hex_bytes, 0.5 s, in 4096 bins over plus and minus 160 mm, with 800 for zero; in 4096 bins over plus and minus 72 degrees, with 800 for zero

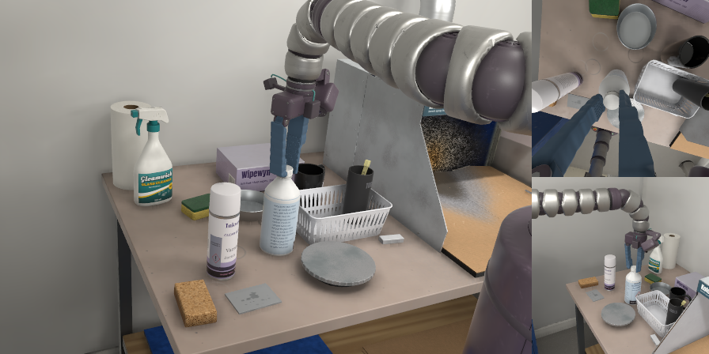R 97 498 1158, -2 100 1, 59 1 81, 34. Camera 710, 4 41 91, 100 -9 0

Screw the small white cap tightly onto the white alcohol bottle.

8427F577280A809806C9E
